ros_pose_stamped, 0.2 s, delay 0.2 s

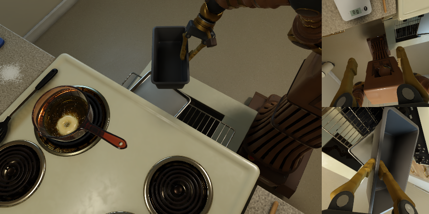R 256 -553 326, 53 -15 -84, 41 -82 40, 3. L 433 -17 609, 0 0 -100, 0 -100 0, 100. Camera 711 -332 1019, -32 -25 -92, -55 84 -3
right_pose: {position: {x: 0.2565, y: -0.5531, z: 0.3261}, orientation: {x: 0.923, y: 0.259, z: 0.243, w: 0.151}}
right_gripper: {position: 0.0025}
left_pose: {position: {x: 0.4333, y: -0.0172, z: 0.6088}, orientation: {x: -1.000, y: 0.000, z: 0.001, w: 0.001}}
left_gripper: {position: 0.1000}

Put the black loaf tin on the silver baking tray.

right_pose: {position: {x: 0.2722, y: -0.5850, z: 0.2245}, orientation: {x: 0.951, y: 0.116, z: 0.214, w: 0.188}}
right_gripper: {position: 0.0004}
left_pose: {position: {x: 0.4333, y: -0.0169, z: 0.6088}, orientation: {x: -1.000, y: 0.000, z: 0.001, w: 0.001}}
